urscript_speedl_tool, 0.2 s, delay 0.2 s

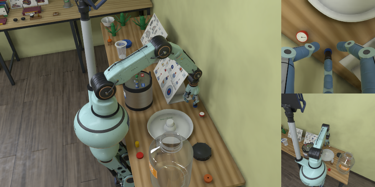R 273 1335 1362, 0 100 0, -48 0 88, 38, tips 0 -27 146, 24 14 147, -23 14 146. Base. Camera 1460, -4 67 74, 100 6 0

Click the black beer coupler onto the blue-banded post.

speedl(in_tool([-0.001, -0.002, 0.018, 0.00, 0.00, -0.01]), a=5)
rq_move(186)
set_thumb([0.000, 0.000, 0.000])
set_index([0.000, 0.000, 0.000])
set_middle([0.000, 0.000, 0.000])
set_base([0.000, 0.000, 0.00])
